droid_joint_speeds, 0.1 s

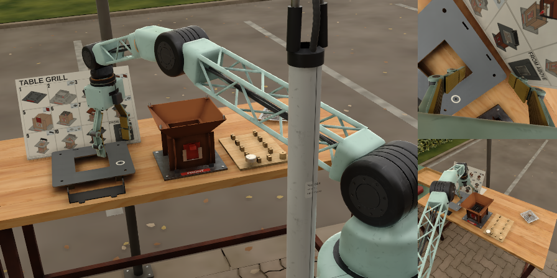R joints -26 72 35 -2 73 -19, 1026 461 33, 2 -3 -100, 71 -71 4, 134. Torso joints 150. Camera -765 568 852, 88 -23 -42, -27 -96 -5

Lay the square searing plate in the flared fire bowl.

[-0.01, 0.07, -0.04, 0.00, -0.03, 0.01, 0.24, 0.000]
